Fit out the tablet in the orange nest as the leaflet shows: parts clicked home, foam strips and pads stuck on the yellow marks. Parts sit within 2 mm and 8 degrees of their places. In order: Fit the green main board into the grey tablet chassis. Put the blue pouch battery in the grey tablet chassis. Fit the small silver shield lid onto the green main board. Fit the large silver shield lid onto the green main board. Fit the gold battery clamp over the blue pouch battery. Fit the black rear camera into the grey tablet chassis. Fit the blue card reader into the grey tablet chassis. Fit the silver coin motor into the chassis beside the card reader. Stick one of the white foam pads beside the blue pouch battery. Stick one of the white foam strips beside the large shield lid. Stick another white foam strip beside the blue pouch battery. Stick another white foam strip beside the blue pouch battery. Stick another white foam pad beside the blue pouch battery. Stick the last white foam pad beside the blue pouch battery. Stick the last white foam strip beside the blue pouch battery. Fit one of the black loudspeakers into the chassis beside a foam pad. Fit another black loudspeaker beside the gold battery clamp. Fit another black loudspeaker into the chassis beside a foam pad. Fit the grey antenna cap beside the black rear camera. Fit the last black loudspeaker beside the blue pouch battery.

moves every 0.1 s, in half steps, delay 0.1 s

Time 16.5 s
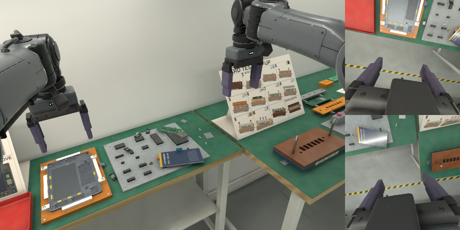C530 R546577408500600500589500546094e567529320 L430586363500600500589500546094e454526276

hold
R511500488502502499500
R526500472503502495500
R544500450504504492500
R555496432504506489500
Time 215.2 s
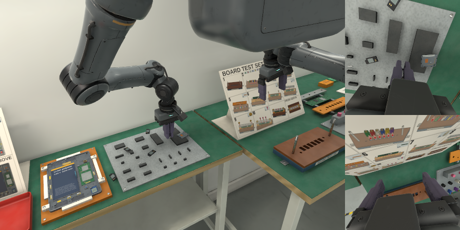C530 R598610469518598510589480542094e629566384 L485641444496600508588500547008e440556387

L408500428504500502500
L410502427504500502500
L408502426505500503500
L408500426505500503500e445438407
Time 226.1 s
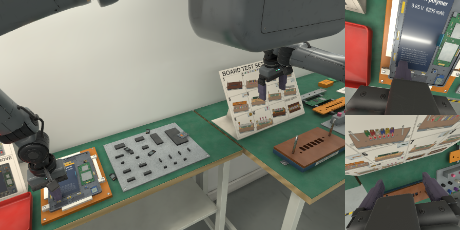C530 R598610469518598510589480542094e630566384 L400648377495599510588500548000e410515330

L500480500
L497480500
hold
L501496502
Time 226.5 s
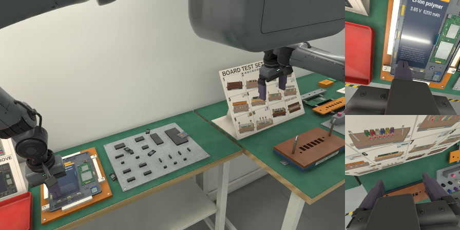C530 R598610469518598510589480542094e630566384 L399643377495599510588500548015e410512328

hold
hold
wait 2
L520496514497498500505
L543492532
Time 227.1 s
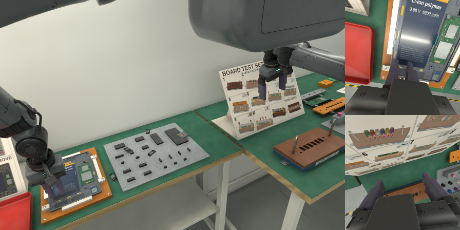C530 R598610469518598510589480542094e630566384 L400643377495599510588500548021e410512328

L565492550497498497500
L582496557495496497500
L588500564496494498500
L590502566496494498500
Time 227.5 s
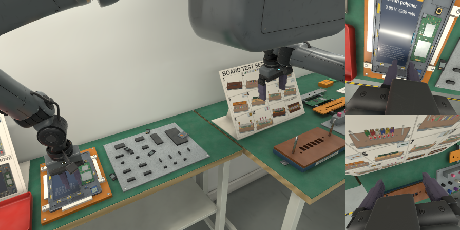C530 R598610469518598510589480542094e630566384 L413642386496600507587500550026e410516332

L588500564495496497500
L588500564495496497500
L588500564496496498500
L588500564496496498500
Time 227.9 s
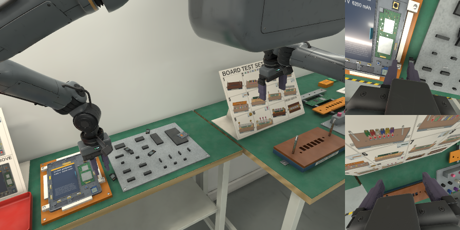C530 R598610469518598510589479542094e630566384 L432642401498600503585500553026e411527342

L587504563495494497500
L584508560
L567510548499498498500e525538560
L544510534
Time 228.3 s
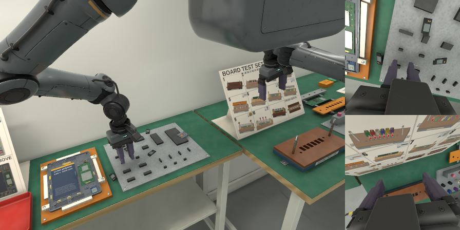C530 R598610469518598510589479542094e630566384 L452643414500600500583500556026e417540357

L520506514
L505502503
hold
hold
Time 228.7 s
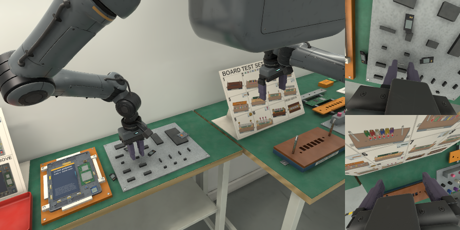C530 R598610469518598510589480542094e630566384 L458644419500600500583500556026e420543363

L500514500500502500500
L500528500500504500500
L502530499
L502522499
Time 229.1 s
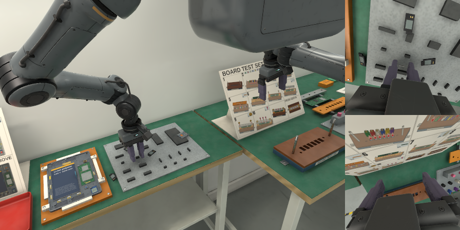C530 R598610469518598510589480542094e630566384 L458648419500600500584500555026e421545363

L500516500
L500512500
L500508500
hold
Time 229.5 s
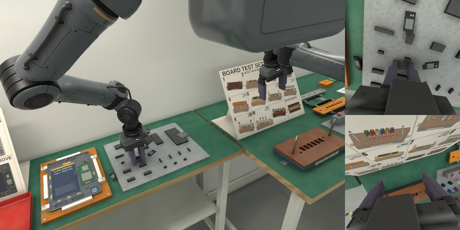C530 R598610469518598510589480542094e630566384 L458651419500600500584500555026e422546363

hold
L499500498
L499496498
hold
hold
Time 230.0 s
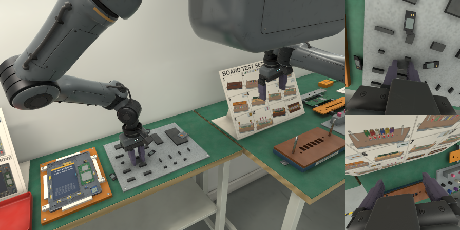C530 R598610469518598510589480542094e630566384 L458651419500600500584500555026e421545363

hold
hold
hold
L500502500
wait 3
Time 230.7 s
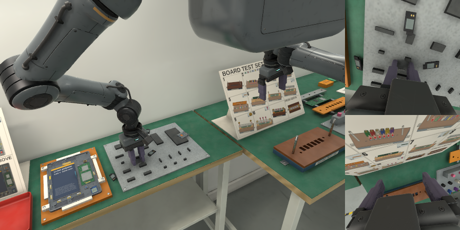C530 R598610469518598510589480542094e630566384 L458651419500600500584500555026e421545363

hold
L500498500
L500500500
L500502500
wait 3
L500500500500500500488
hold
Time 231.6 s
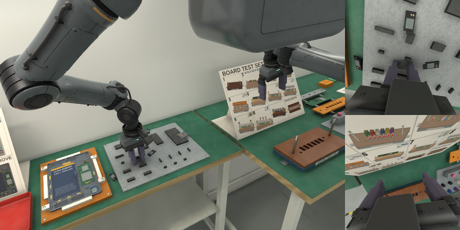C530 R598610469518598510589480542094e630566384 L458651419500600500584500555026e421546363

hold
hold
hold
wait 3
L500492500
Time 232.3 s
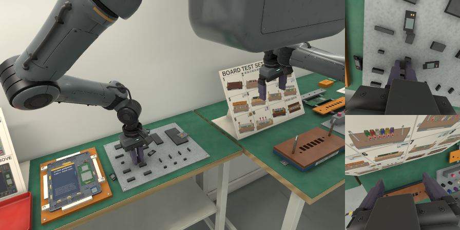C530 R598610469518598510589480542094e630566384 L458651419500600500584500555015e422546363

L500482500
L498472501
L498468501
L500478500
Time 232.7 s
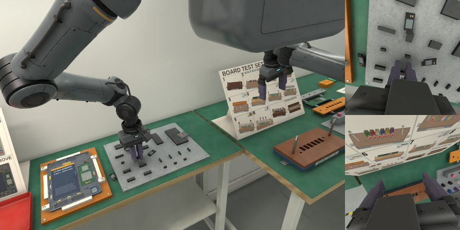C530 R598610469518598510589480542094e630566384 L458646419500600500584500555015e420544362

hold
hold
L500500500
L497498500500504500500
L482486497501516502500
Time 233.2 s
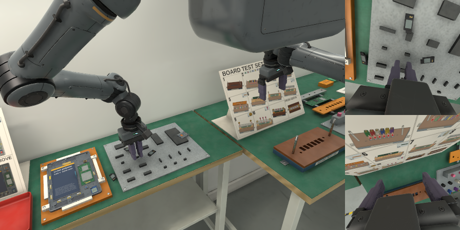C530 R598610469518598510589480542094e630566384 L458644419500600500584500555015e420543362

L458476491504532502500
L429478484507550502500
L408488481510564502500e464440452
L399494480511568501500e467436449
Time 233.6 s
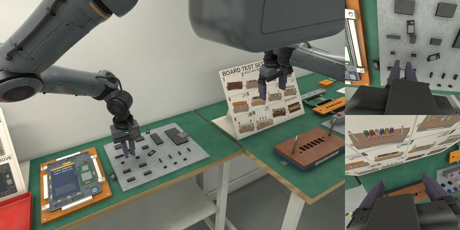C530 R598610469518598510589480542094e630566384 L449641417499600503594500534015e415537357

L399498480511568501500
L401500479513570500500
L403500478512570498500
L401498476510570497500
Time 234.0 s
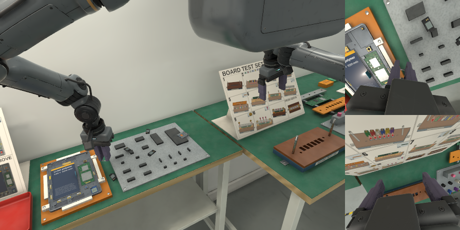C530 R598610469518598510589480542094e629566384 L427640412503599512598500482015e410525347

L403498478510570494500
L403500478510570494500
L404504476509568495500
L407512476506562495500
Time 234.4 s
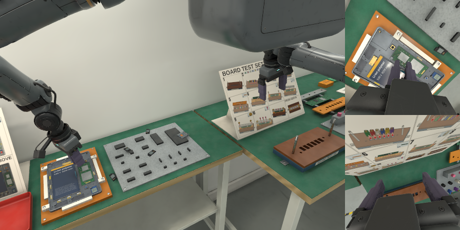C530 R598610469518598510589480542094e630566384 L405640407514598515575499434015e408520344

L413522477505552493500
L433526483502530496500
L456524488500510500500
L476516494
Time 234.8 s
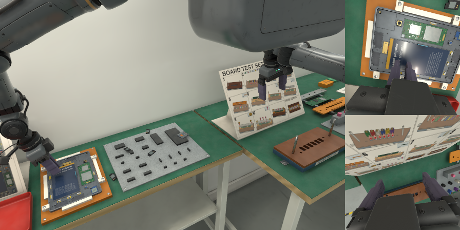C530 R598610469518598510589480542094e630566384 L387644402523596512547500412015e409525355

hold
hold
hold
L502506499
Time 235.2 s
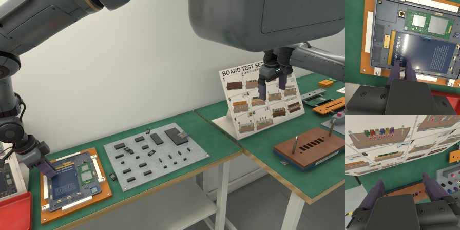C530 R598610469518598510589480542094e630566384 L384646402523597512546500411015e410527358

L502510499
L500510500
L500506500500502500507
hold
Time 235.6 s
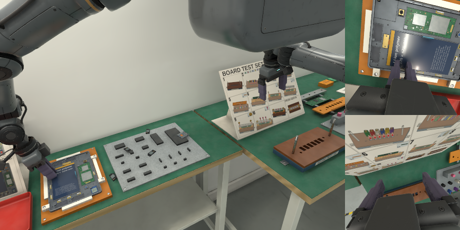C530 R598610469518598510589480542094e630566384 L384648401523597512546500411015e410528359

L500502500500500500500
hold
hold
L500494500
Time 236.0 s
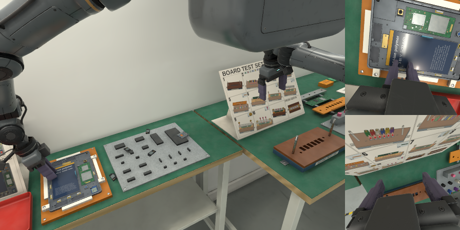C530 R598610469518598510589480542094e630566384 L384648401523597512546500411022e411528359

L501490502
L501492502502500496500
L503498503503500495500
L503500503502500496500
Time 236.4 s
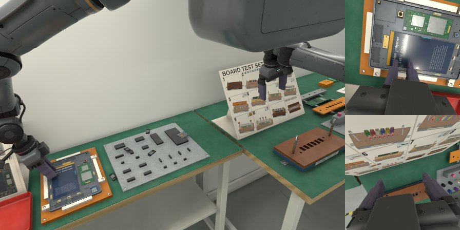C530 R598610469518598510589480542094e630566384 L384646402525596513546500411022e410527359

hold
L500500500
hold
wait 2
L500500500505500490478
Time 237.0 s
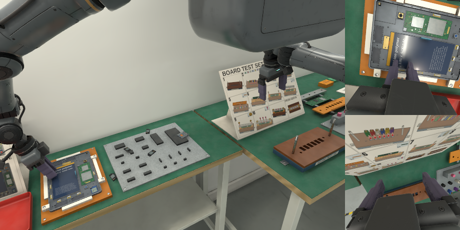C530 R598610469518598510589480542094e630566384 L384646402526596513546500411022e410527360

L501500502510500484500
L500498503507500489500
hold
hold
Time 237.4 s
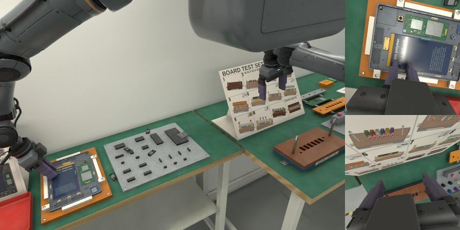C530 R598610469518598510589480542094e630566384 L384646402533593517546500411016e412530363

hold
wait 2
L502502499
L502506499
L500506500
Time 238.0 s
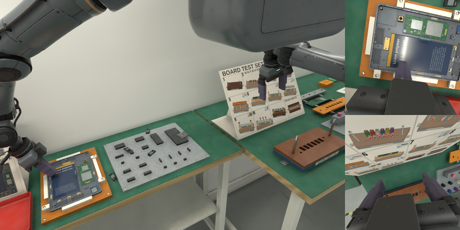C530 R598610469518598510589480542094e630566384 L384646402533593517545500411000e412530363

L500506500
hold
hold
hold
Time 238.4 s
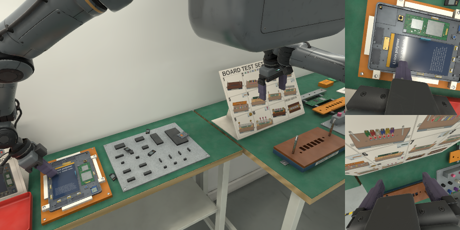C530 R598610469518598510589480542094e630566384 L384647402533593517546500411000e412531364

L499494498
L500484500500500500521
L500478500
L500480500
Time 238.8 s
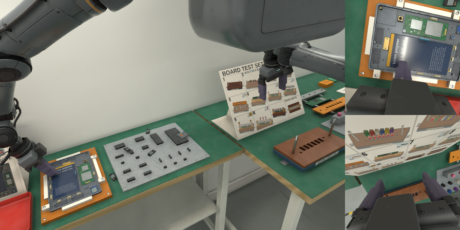C530 R598610469518598510589480542094e630566384 L384645402533593517546500411000e411529363

L499488498
hold
hold
hold
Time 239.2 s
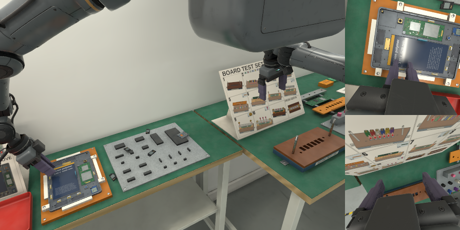C530 R598610469518598510589480542094e630566384 L384643402533593517546500411021e410527361

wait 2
L526492509497496503507
L554484520495490507500e485466442
L579486528493486511500
L601492535493484514500
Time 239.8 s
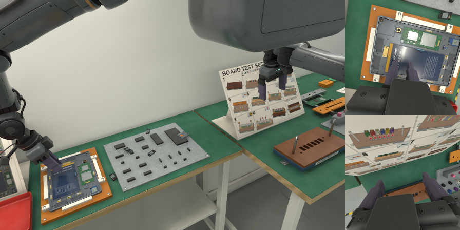C530 R598610469518598510589480542094e630566384 L392641405529594516550499413028e409524354

L613498541493484514500
L616500541492482512500
L612500539491482511500
L612500539491482511500
